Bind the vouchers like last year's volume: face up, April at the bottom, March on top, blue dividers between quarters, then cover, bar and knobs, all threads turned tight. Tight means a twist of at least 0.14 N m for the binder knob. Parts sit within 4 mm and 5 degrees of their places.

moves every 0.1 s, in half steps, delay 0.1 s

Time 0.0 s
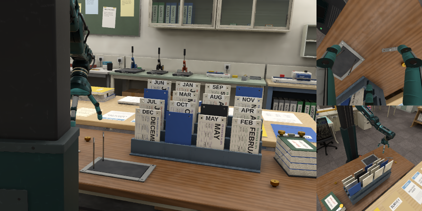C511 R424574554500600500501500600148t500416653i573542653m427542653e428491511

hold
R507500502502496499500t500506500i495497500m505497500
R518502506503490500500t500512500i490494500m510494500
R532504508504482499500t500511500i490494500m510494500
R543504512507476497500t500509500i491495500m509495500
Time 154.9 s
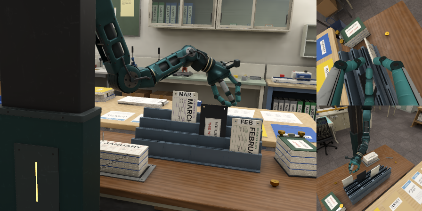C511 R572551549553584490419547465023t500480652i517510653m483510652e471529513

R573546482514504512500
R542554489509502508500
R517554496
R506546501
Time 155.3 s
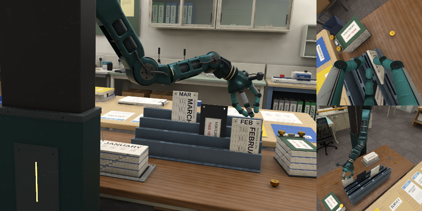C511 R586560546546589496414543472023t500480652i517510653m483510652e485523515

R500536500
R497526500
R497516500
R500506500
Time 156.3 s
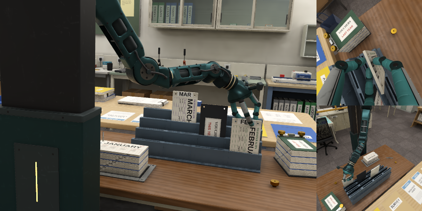C511 R586568546546589496414543472019t500482653i516509653m484509652e485523515

Rt500505500i495497500m504498500
Rt500505500i495497500m504498500
Rt500506500i500500499m504498500
Rt500506500m505497500
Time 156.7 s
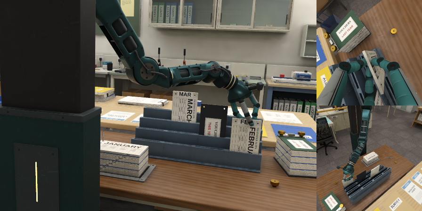C511 R586568546546589496414543472011t500487653i512507654m488507653e485523515

Rt500507499m505497500
Rt500501499m505497500
Rt500503499i497498499m502499499
Rt500511494i486492493m512493492
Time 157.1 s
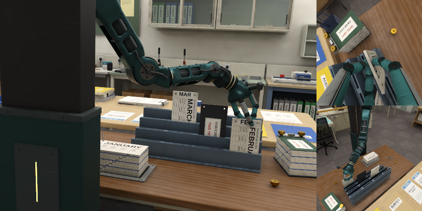C511 R586568546546589496414543472006t500492653i515509653m492504654e485523515

Rt500520489i476486485m521488483
Rt500524484i470483477m528484476
Ri471483478m527485477
Rm526485478
R500496500t500523485
R500482500
R500464500
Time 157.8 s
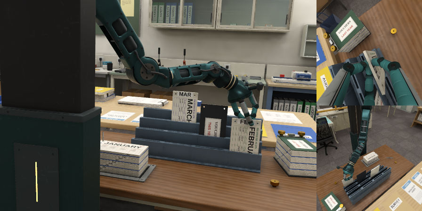C511 R586567546546589496414543472001t500494652i513507652m494503651e485523515

R500446500
R498432501
R489420506500502497500
R474418513495502494500
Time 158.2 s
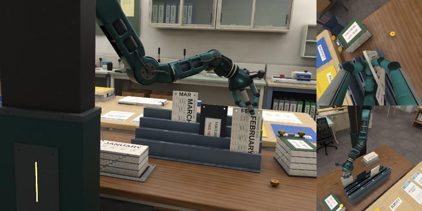C511 R586555546546589496414543472001t500494652i513507652m494503651e485522515

R437438520486500486500
R399464525477496478500
R377492522470490475500
R369508516467486475500
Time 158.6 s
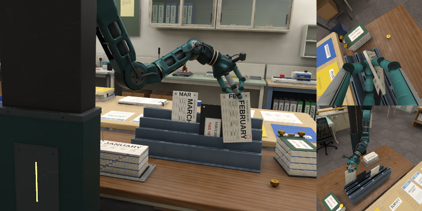C511 R571544550557581487421550465001t500494652i513507652m494503651e476527516

R369520506466482476500
R372526500464478478500
R372530497462476479500
R371532496464476480500
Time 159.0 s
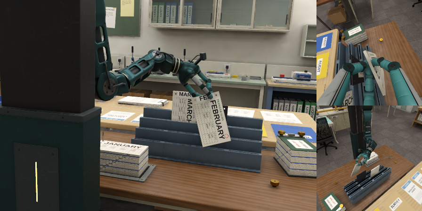C511 R543547551572565478436551442001t500494652i513507652m494503651e453535506

R371534493462476482500
R373536492461476480500
R372538490461474480500
R372538487461474480500
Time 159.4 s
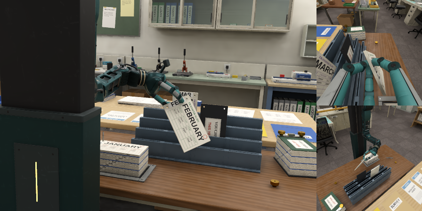C511 R516554550585547476456539419001t500494652i513507652m494503651e441536488

R375538485461474480500
R375538485459472481500
R377538484459472481500
R380538481459472481500
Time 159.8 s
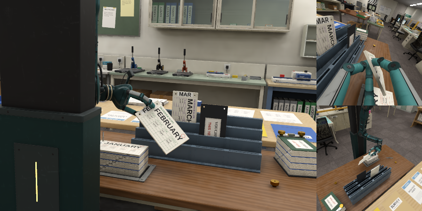C511 R489561547595528485479519404001t500495652i513507652m494503651e446534477

R384538480459474481500
R387538481459474481500
R393538481458474483500
R401540479458474483500
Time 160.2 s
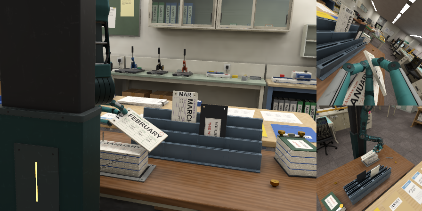C511 R465568544599512499500492400001t500495652i513507652m494503651e453535484

R418540481459476484500
R436538485463478486500
R458538490467484491500
R477538493471488493500
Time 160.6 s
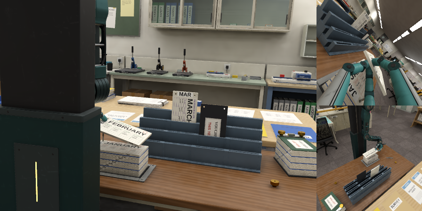C511 R448576540599503515515465408001t500495652i513507652m494503651e448536492

R490540498481492495500
R497536500489496499500
R500522500
R500508500
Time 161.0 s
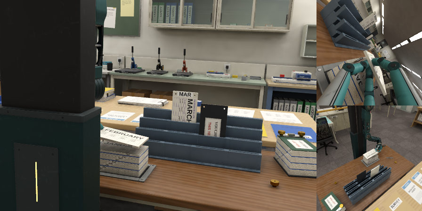C511 R446583540598502520519453414001t500495652i513507652m494503651e444536494

hold
hold
hold
R500502503497496497500
R500504503495492497500
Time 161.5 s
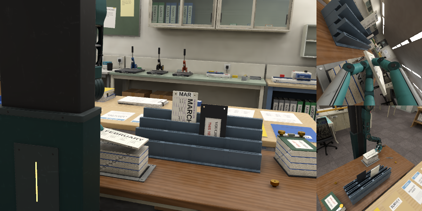C511 R446584540598503520519453414001t500495652i513507652m494503651e444536494

R498506501
R500508500498498501500
R500510500501498504500
R500508500502500506500
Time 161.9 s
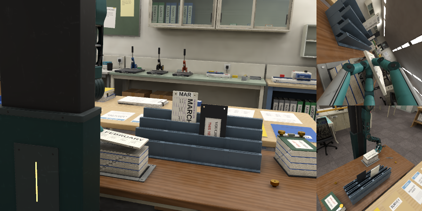C511 R446585541597503524522451416001t500495652i513507652m494503651e444536494

R500504500501500504500
hold
hold
R500504500501500504500
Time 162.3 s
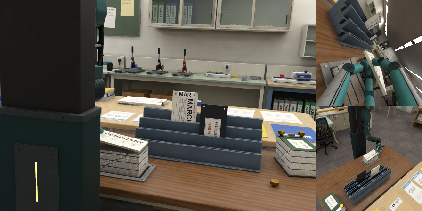C511 R446586541597505524524452415001t500495652i513507652m494503651e445536494

R500510500503500510500
R502508499503500513500
R502504499504500515500
R502502499504500512500
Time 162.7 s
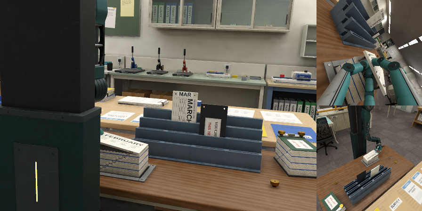C511 R446588541596512524527456414001t500494652i513507652m494503651e446536493

R503502500503500510500
hold
hold
R490502503503500503500t500522485i472484479m525485479
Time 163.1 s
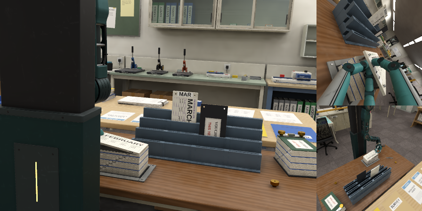C511 R446588541595518525530459414001t500494652i513507652m495503651e449536492

R475500507504500505500t500514490i479488486m518490486
R457488517505502509500t500499497i493496495m502499496
R440472525507504512500t500487500i503502500m490506501
R451456534514512517500t500486501i505503500m489506501
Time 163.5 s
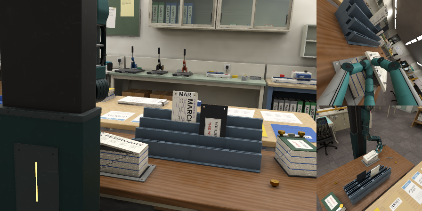C511 R441587543595522524531462413000t500493651i509505650m493504650e447536493

R477446542519520521500t500489502
R511440545526526526500i504503502
R538440544530530527500i501501501
R558442543530534525500
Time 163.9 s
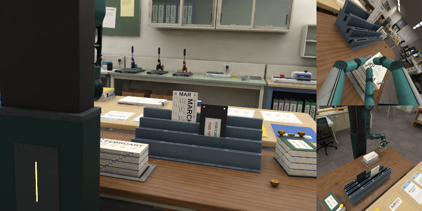C511 R438575551593535513520481404022t500480652i517510652m483510652e443536494

R565444543530534525500
R569446542532534523500
R575448540532534523500
R580448539530534522500
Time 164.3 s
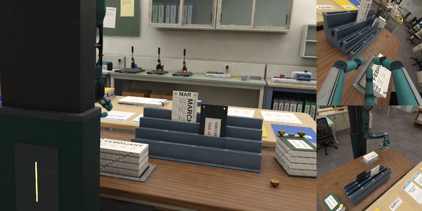C511 R452564560586551498495505400023t500480653i517510653m483510652e445536493

R584450538529534523500
R587450538530536525500
R590450538530536525500
R593450539529536523500
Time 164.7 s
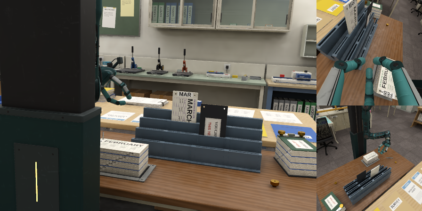C511 R470554567573567489466522409023t500480653i517510653m483510652e442536496

R594450537529536523500
R597452538530534525500
R600452538530534525500
R601452537528536526500
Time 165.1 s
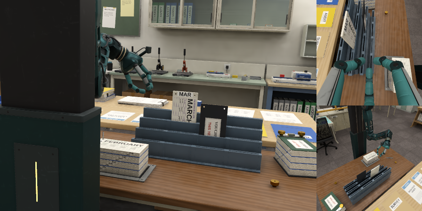C511 R490544575556582488439531427023t500480653i517510653m483510652e443535510

R603454535527536527500
R606460536527534527500
R607470534527534527500
R602488531526532526500
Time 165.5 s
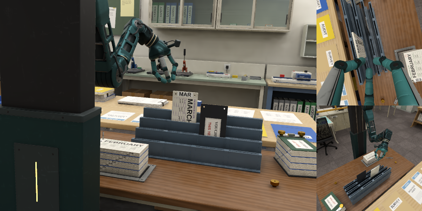C511 R512535583535593494417528453023t500480653i517510653m483510652e455528528

R591510527523528522500
R565536520518520516500
R536556512510512510500
R512558506505506503500
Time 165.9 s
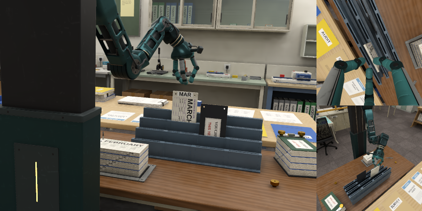C511 R529539588520598503406520473023t500480653i517510653m483510652e469521535

R501548502
R498536501
R500526500
R499516498
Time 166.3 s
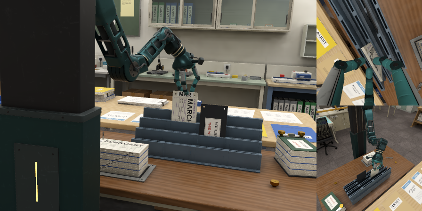C511 R529548589519598504405519475023t500480653i517510653m483510652e469523533

hold
hold
hold
Rt500503500i497498500m502499501
Rt500505500i495497500m504498501
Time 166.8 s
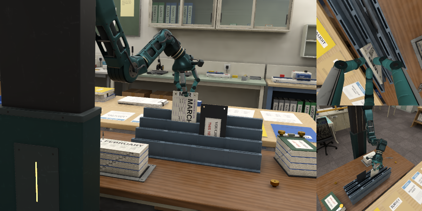C511 R529550589519598504405520475023t500480653i517510653m483510652e468524532

Rt500505500m504498500
Rt500505500i495497500m505497500
Rt500505500i495497500m505497500
Rt500506500i499499500m505497500
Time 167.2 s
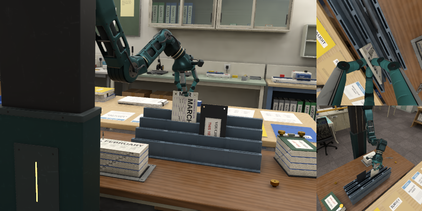C511 R529550589519598504405520475013t500485653i513507653m487508653e468524532

Rt500506499i499500499m501499499
Rt500507499
R501500502t500505499i496498498m502499499
Rt500509495i485491492m513493493
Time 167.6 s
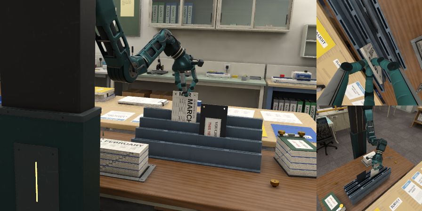C511 R529550588519598504405520475008t500490653i514508654m489506653e468524532

Rt500516489i474485483m523487485
Rt500522485i467481475m528484478
Ri468482476
Rm525486480
R500494500
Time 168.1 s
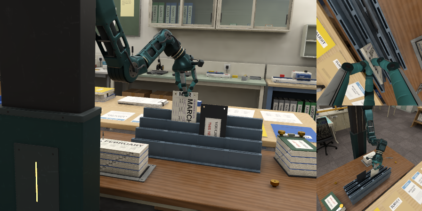C511 R529550589519598504405519475001t500494651i513507653m494503650e468524532

R500480500
R500464500
R500446500
R497430500
